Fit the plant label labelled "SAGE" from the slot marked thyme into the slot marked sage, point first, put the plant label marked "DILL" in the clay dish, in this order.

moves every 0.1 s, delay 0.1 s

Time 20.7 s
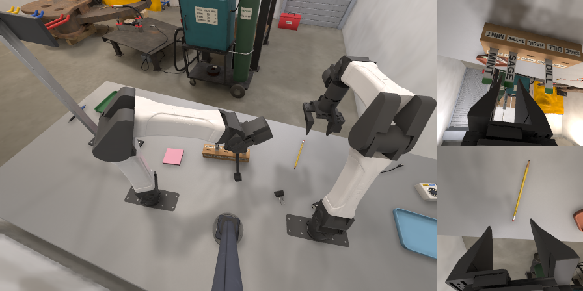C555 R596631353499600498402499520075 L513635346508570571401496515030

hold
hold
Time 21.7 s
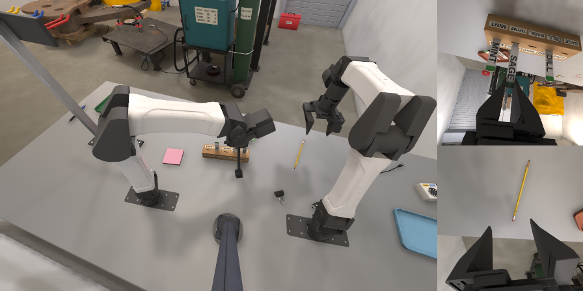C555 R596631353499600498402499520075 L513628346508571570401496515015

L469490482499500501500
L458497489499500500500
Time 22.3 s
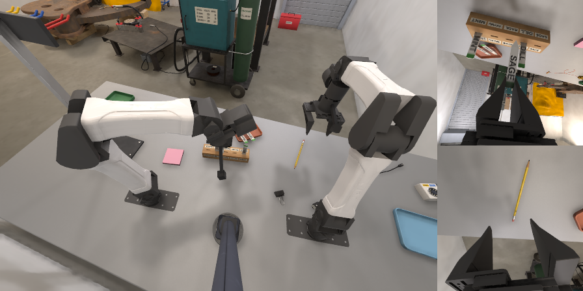C555 R596631353499600499402499520075 L497623342508572568401497515015

L473507516
L486510517499501500500
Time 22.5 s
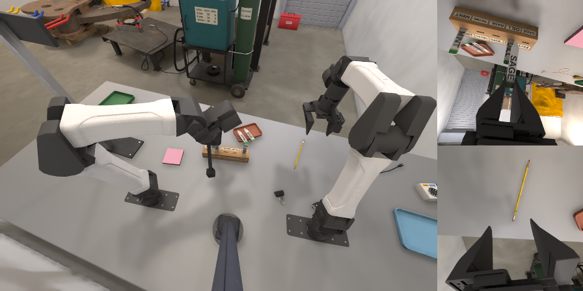C555 R596631353499600498402499520075 L490623344508573568401498515015

L493511516499501501500
L498508512
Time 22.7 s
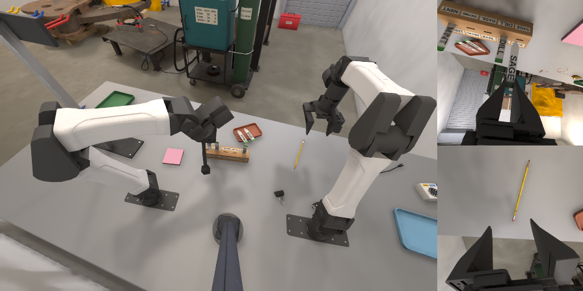C555 R596631353499600498402499520075 L487625347508573568401497515015

L499506509
hold
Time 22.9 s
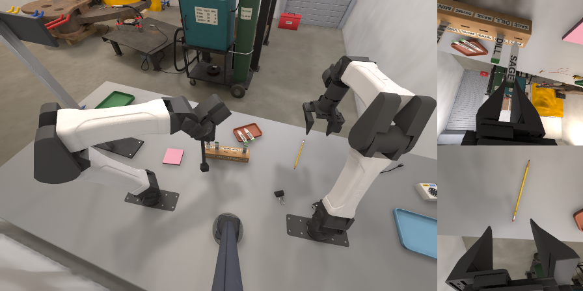C555 R596631353499600498402499520075 L486626349508573568401497515015

hold
hold
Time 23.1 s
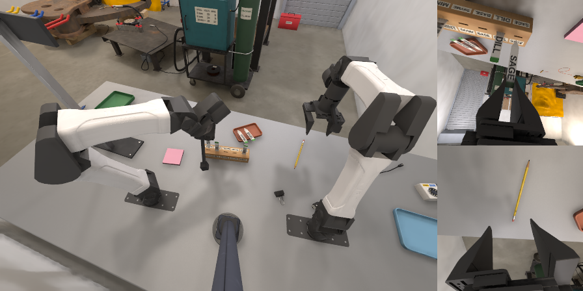C555 R596631353499600499402499520075 L486626350508573568401497515015

L500506500499500502500
L500509500498500503500
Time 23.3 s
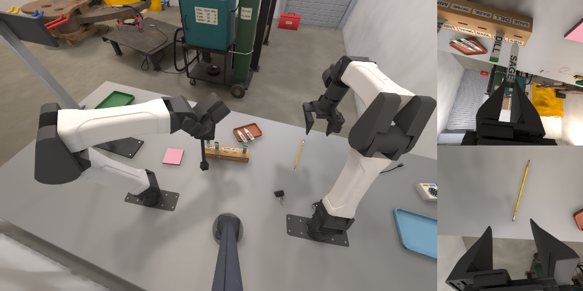C555 R596631353499600499402499520075 L486626350508573568401497515015

L500512501497500504500
L501512500497500504500
